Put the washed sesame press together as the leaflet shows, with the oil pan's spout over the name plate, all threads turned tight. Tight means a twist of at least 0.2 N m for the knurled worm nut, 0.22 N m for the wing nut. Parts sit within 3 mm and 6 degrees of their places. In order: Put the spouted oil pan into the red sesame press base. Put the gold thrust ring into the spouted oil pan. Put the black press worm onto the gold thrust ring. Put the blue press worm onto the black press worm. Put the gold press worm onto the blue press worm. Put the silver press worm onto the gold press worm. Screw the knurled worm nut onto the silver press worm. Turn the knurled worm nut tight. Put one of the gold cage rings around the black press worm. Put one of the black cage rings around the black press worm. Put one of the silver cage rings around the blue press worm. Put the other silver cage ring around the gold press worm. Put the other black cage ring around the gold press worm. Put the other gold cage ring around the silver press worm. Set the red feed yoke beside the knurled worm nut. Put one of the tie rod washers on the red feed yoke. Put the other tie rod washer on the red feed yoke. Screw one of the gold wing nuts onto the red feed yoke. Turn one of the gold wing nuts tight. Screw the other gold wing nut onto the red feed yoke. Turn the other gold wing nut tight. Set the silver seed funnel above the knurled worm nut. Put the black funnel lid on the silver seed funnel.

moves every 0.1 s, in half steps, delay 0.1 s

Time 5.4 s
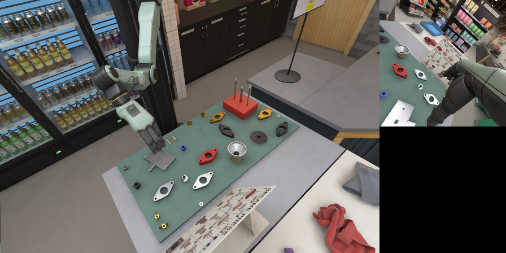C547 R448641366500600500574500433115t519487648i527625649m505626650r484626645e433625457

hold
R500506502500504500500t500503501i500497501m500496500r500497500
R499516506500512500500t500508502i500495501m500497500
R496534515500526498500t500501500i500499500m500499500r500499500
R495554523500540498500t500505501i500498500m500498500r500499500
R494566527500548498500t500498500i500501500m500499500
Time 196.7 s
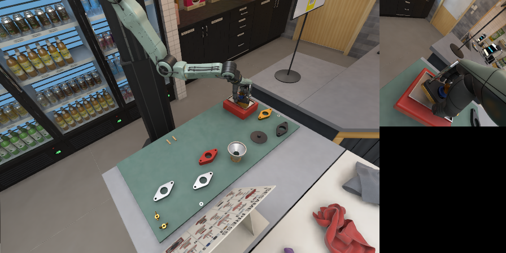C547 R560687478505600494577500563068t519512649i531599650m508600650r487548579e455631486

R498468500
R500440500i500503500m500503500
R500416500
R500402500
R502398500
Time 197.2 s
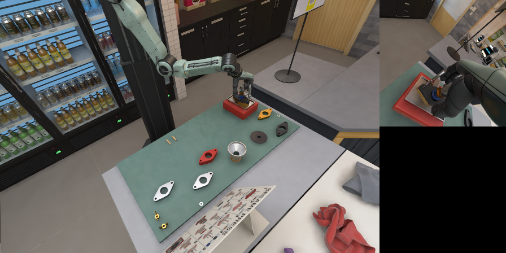C547 R560674478505600493577500563074t519510649i531603650m508603650r487548580e456631486

R502396500
R497400496
R489426475500508502500
R478458453500516502500
R467494432500524502500
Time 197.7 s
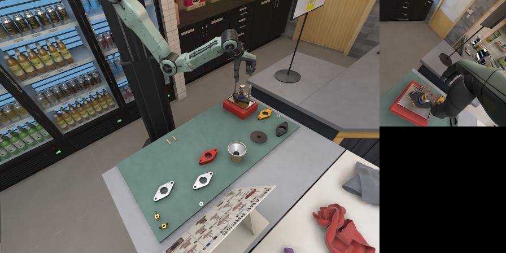C547 R559649476505600493579500561075t519510649i531603650m508603650r487548580e462628483

R459522419500530502500
R454536413500532500500
R456536413500530500500
R456536413500530500500
R456538413498532500500
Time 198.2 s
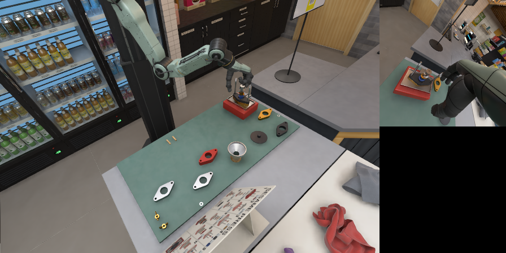C547 R548653454503600493592500538075t519510649i531603650m508603650r487548580e452632479

R456536415498532500500
R456536415500530500500
R456536413498530500500
R456536413498530500500
R456536413498532500500
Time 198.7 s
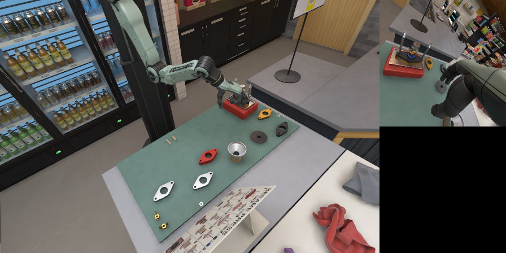C547 R535663430501600493600500509075t519510649i531603650m508603650r487548580e442635477

R458536413498532500500
R458534415498530500500
R458534413498530500500
R458534413498532500500
R456536413498532500500
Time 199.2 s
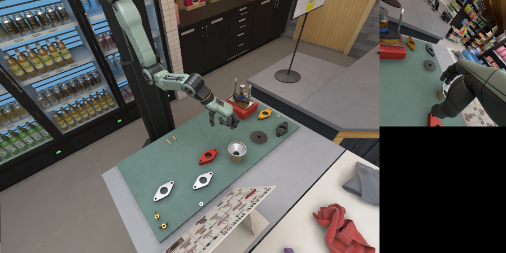C547 R523673405499600493598500479075t519510649i531603650m508603650r487548580e438635473

R456536413498530500500
R456534413498530500500
R458534413498532500500
R458534413498532500500
R458534415498530500500
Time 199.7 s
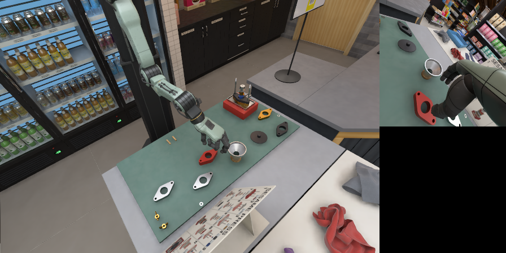C547 R511683381497600495587500451075t519510649i531603650m508603650r487548580e437633466

R458534413498530500500
R461534416498530500500
R464530424496528501500
R472520443496520501500
R483512464498512500500
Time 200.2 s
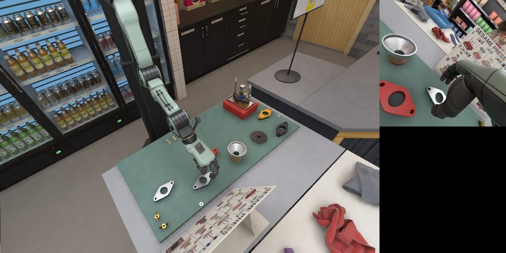C547 R499693358495600496570501428075t519510649i531603650m508603650r487548580e438627455

R494506485498506500500
R499500496
hold
hold
hold
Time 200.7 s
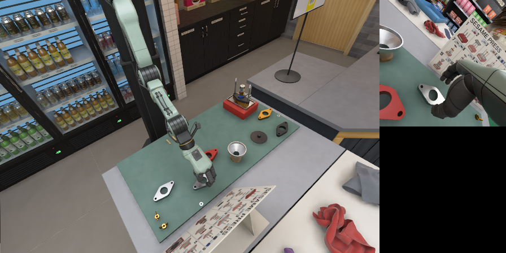C547 R497695353495600496565500424075t519510649i531603650m508603650r487548580e438626452

R502512500
R502528500
R502542498
R502550498
R502542500
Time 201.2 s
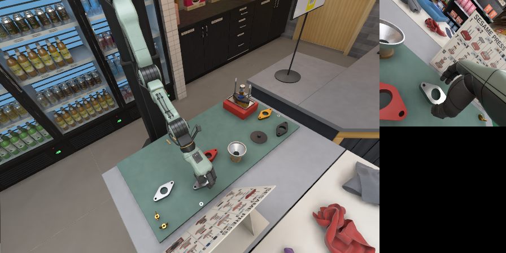C547 R497701353495600496565500424075t519510649i531603650m508603650r487548580e439625450

R500528500
R500514500
hold
hold
Rt500503500i500498500m500498500
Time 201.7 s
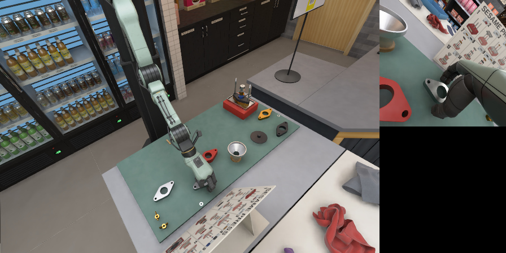C547 R497707353495600495565500424075t519510649i531603650m508603650r487548580e440623448

Rt500506500i500495500m500495500
Ri500495500m500495500
Rt500505500i500495500m500495500
Rt500504500i500495500m500495500
Rt500504500i500495500m500495500
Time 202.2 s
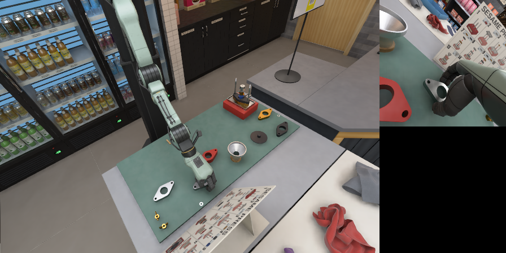C547 R497707353495600495565500424062t519516649i531597650m508597650r487548580e440623448

Rt500503500i500495500m500495500
Rt500499500i500495500m500495500
Ri500495500m500495500
Ri500495500m500495500
Rt500507500i500497500m500497499
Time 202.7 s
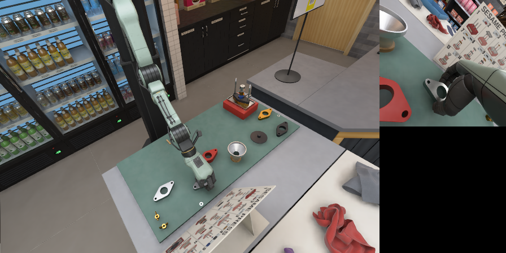C547 R498707353495600495565500424055t519517649i531590650m508590650r487548580e440623448

R498500502t501523497i499490498m500490497r500500497
Rt503537491i498483496m500484494r500500496
Rt504540489i498480495m500481493
Rt504541489i498478495m499478493r500500496
hold
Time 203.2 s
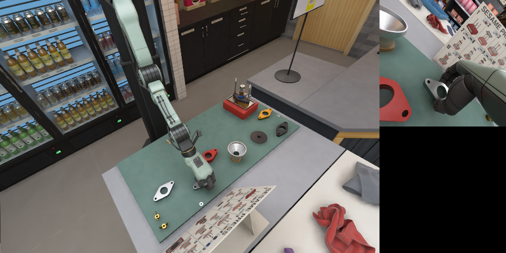C547 R497707353495600495565500424050t520521649i531589650m508589650r487548576e440623448

Rr500500497
Rt504540488r500501497
hold
R500498500r500501497
R500486500
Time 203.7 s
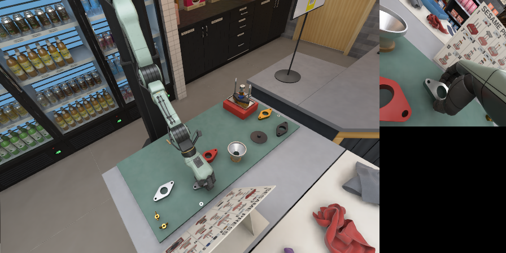C547 R497707353495600495566500424049t520521649i531589650m508589650r487549571e440623448

R500468502r500501498
R508444511
R514428526t503540488r500502498
R522434542500488500500
R525452553500474500500
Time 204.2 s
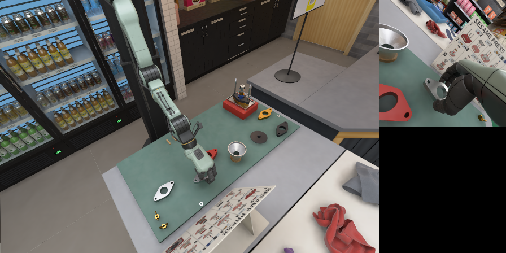C547 R499695357495600495566500425049t520521649i531589650m507589650r487551568e438627454

R533462566500470500500
R541462577502470500500
R543460583502468500500
R544458587502468500500
R544458589502468500500
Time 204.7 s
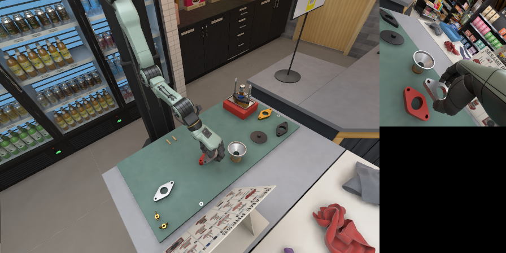C547 R509685377496600493585499447049t520521649i531589650m507589650r487552567e437632464

R544458587502468500500
R544460587502468500500
R546458585502468500500
R544460587502468500500
R544460587502468500500
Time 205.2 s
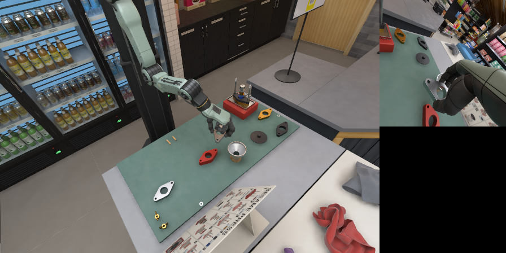C547 R522674401498600492597500475049t520521649i531589650m507589650r487552567e437634472

R544458587502468500500
R544456585502468500500
R544458585502470500500
R544458585502470500500
R544458585502468500500
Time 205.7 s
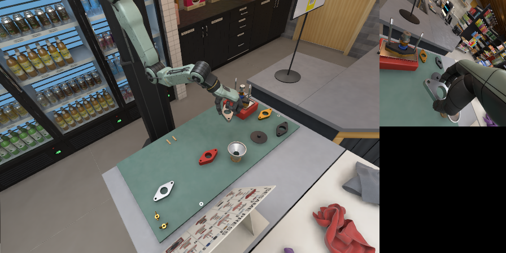C547 R533664425500600492600500504049t520520649i531589650m507589650r487552567e441635476

R543462583502466500500
R538466576502464500500t502541488m500479493
R533472566502464500500
R535476568502470500500
R541476577502474500500
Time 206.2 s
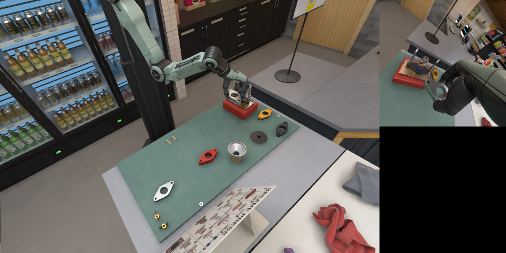C547 R544656446502600493593501536049t519520649i531589650m508589650r487552567e449632477

R544478587502476500500
R547482593500476500500
R544486589500474500500
R539490584502472498500
R531494563502478498500
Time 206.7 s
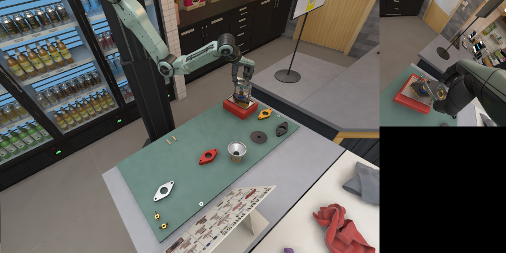C547 R556651470503600493582501557049t519521649i531589650m508589650r487552567e459629481

R519496540502486500500
R509496519502492500500
hold
hold
hold
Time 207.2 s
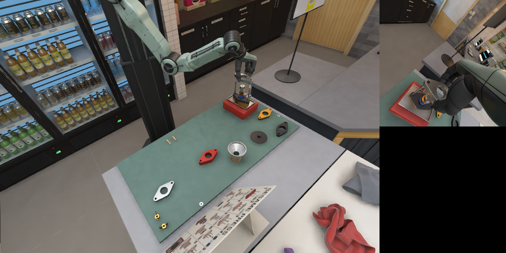C547 R560651478504600494576501565049t519521649i531589650m508589650r487552567e463627483

hold
hold
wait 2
R500500500
R500504500500502500500
R498506500
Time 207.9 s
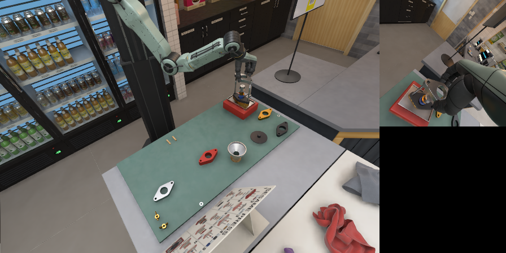C547 R560652478504600495576500565049t519521649i531589650m508589650r487552567e463627483

R498508500
R500508500
R500506500
R498506500
R498508500498502500500
